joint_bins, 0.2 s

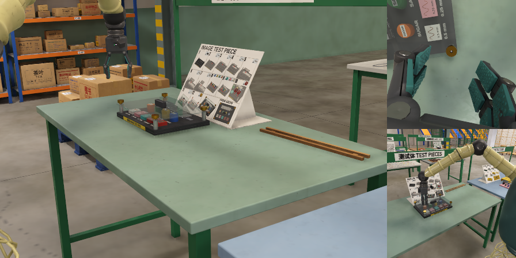R joints 128 -19 30 72 -15 -56 170, 795 228 177, 0 0 -100, -78 63 0, 70. Torso joints 680. Base. Camera -302 -1289 466, 68 68 -27, 70 -71 -3

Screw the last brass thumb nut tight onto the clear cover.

done
